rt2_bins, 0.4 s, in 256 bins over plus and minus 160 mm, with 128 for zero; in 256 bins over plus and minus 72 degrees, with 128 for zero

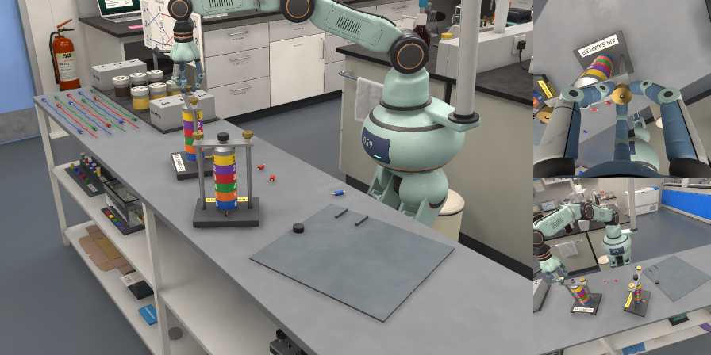R 611 -295 253, 0 0 -100, -87 -49 0, 22, tips 0 -19 146, 16 10 146, -17 9 146. Base. Camera 1161 1389 783, -40 -81 -44, -89 45 -2

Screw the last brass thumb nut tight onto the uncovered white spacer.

0 128 128 127 128 128 58 210 128 115 134 143 138 136 112 139 137 128 128 128
